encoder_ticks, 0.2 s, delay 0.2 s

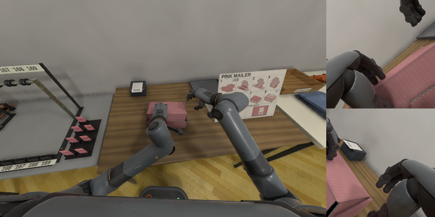R joints 5 32 -13 129 36 -62 2, 551 -150 942, 31 21 -93, 78 51 37, 47, tips 17 15 123, 26 78 125, 6 78 125, -15 78 121. L joints 7 17 -53 119 -39 -75 60, 500 15 898, 46 2 -89, -89 -1 -46, 46, tips 17 -15 124, 26 -78 125, 6 -78 125, -15 -77 121. Torso joints 629. Base. Head 2 49. Camera 127 3 1381, 65 2 -76, 3 -100 0
2105,2410,1903,3520,2462,1345,2073,47,17,15,123,26,78,125,6,78,125,-15,78,121,2133,2241,1443,3397,1602,1197,2733,46,17,-15,124,26,-78,125,6,-78,125,-15,-77,121,629,0,0,2048,2069,2609

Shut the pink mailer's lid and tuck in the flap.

2105,2410,1903,3520,2462,1345,2073,47,17,15,123,26,77,125,6,79,125,-15,78,121,2150,2181,1483,3419,1741,1071,2625,58,16,-10,124,27,-86,125,6,-86,124,-16,-84,121,629,0,0,2048,2069,2609
